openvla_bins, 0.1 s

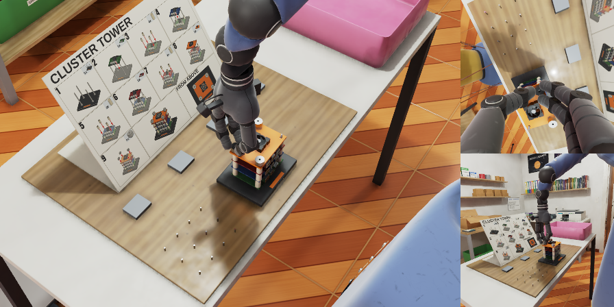R 13 -22 1227, 0 64 77, -51 -66 55, 4, tips 0 -14 177, 15 13 178, -15 12 178. Camera 1088, 0 -62 -78

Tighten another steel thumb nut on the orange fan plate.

128 129 128 128 144 148 8 128 128 128 128 128 128 128 128 128
